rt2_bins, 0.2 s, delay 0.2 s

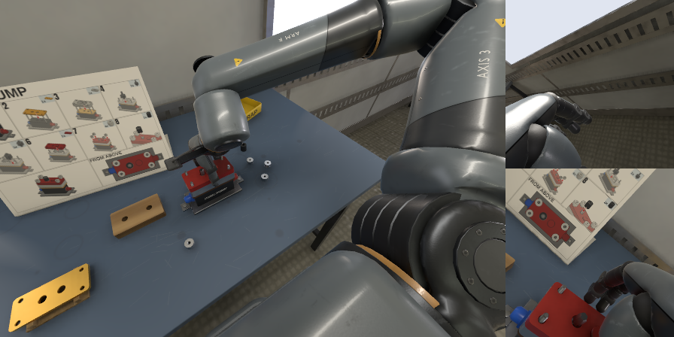R 450 -109 922, -1 0 -100, 100 2 -1, 67, tips 17 5 124, 27 88 125, 6 89 125, -13 40 67. L 313 566 1011, 0 1 -100, -70 -71 -1, 96, tips 17 13 122, 29 -106 123, 6 -107 125, -18 -107 121. Base. Camera 118 -41 1285, 57 -35 -74, -52 -85 0

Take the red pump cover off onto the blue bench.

0 128 128 127 128 128 130 122 128 132 128 128 123 128 128 122 128 128 128 128 128 128 128 128 128 128 0 128 128 128 128 128 128 128 128 128 128 128 128 128 128 128
